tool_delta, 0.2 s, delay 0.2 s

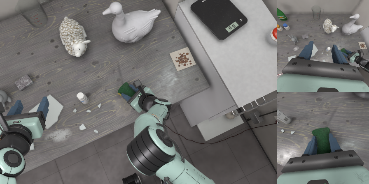R -38 994 257, -54 70 47, 66 1 75, 41. L -297 670 137, -10 68 73, 99 0 14, 63. Camera 1018, 0 97 25, 100 0 0

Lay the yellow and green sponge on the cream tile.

R498513501499499500498 L500500500
